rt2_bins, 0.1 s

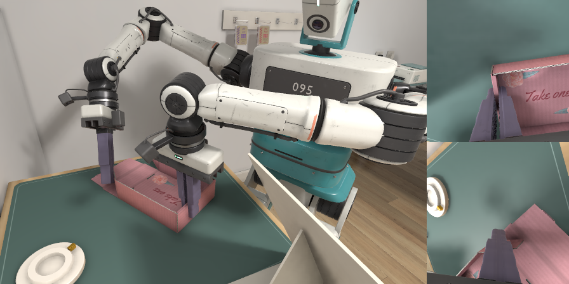R 505 -298 36, 34 40 -85, -72 -47 -51, 0. L 453 -86 32, -9 0 -100, 6 -100 0, 5. Base. Camera 779 184 433, -72 -49 -49, -59 80 6

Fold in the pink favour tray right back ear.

0 121 134 126 126 125 133 255 128 128 128 128 128 128 255 128 128 128
